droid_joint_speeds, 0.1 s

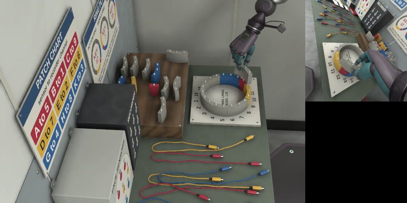R joints 92 56 68 126 -28 25 -58, 385 -84 59, -1 5 -100, 70 71 4, 3, tips 15 35 124, 16 61 125, 6 45 63, -10 42 56, -22 42 51. Torso joints 704. Base. Camera 522 1101 1064, 13 -69 -71, -99 -12 -7

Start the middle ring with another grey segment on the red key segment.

[0.01, 0.14, -0.04, -0.07, 0.01, 0.10, -0.06, 1.00, 0.000, 0.000, 0.000, 0.000, 0.000, 0.000, 0.000, 0.000, 0.000, 0.000, 0.000, 0.000, 0.000, 0.000, 0.000, 0.000, 0.000, 0.000, 0.00]
